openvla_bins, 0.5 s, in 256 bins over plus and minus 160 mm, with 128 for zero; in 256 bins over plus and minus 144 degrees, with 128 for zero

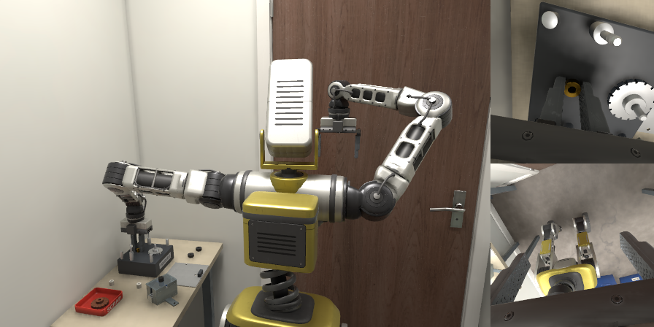R 308 -33 1175, 2 97 23, 96 4 -29, 110. L -422 336 1390, 2 97 23, 97 3 -24, 19. Base. Camera 707, -2 -97 -23

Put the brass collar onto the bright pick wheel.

128 128 128 128 128 128 255 142 108 120 128 128 128 0 128 128 128
